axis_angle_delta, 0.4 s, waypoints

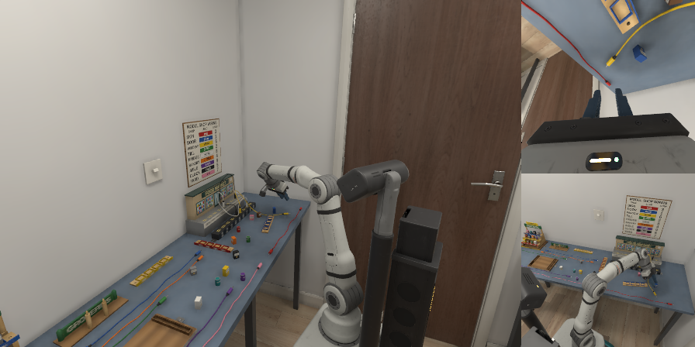R 506 -285 116, -10 -62 -78, 99 -15 0, 26. Base. Camera -205 836 622, 59 -76 -27, -79 -61 -1

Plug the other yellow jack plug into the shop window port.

position: 2.1 -0.4 -3.5; rotation: -0.14 0.04 -0.99 28.7
base: 0.0 0.0 0.0
